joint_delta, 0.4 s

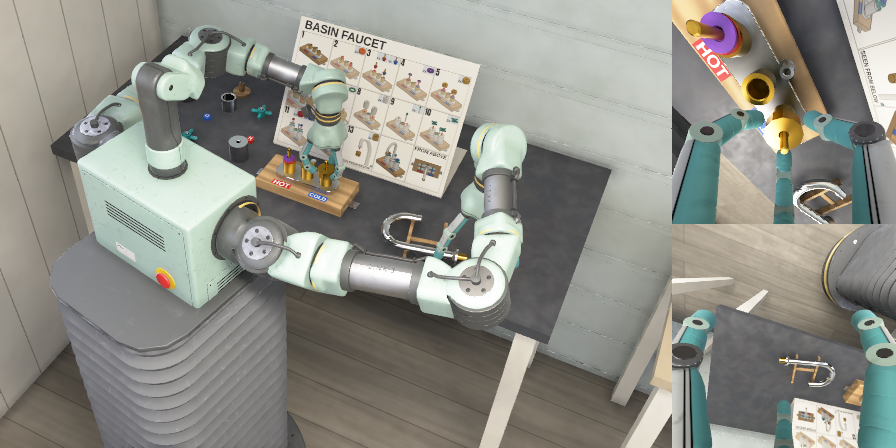R joints 128 78 -108 109 -126 134 72, 376 -455 1107, 0 0 -100, 0 100 0, 142, tips 0 -82 147, 71 41 147, -71 41 147. L joints 93 13 -102 84 -114 95 54, 527 22 932, 0 0 -100, 98 21 0, 47, tips 0 32 146, 28 -16 147, -27 -15 146. Torso joints 381. Base. Camera -656 -847 2205, 58 41 -71, 60 -80 3

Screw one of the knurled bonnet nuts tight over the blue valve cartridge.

R497501500501501496503500t500500500 L469505545499446546812490t500495500i495503500m505503500 T502 B500500500
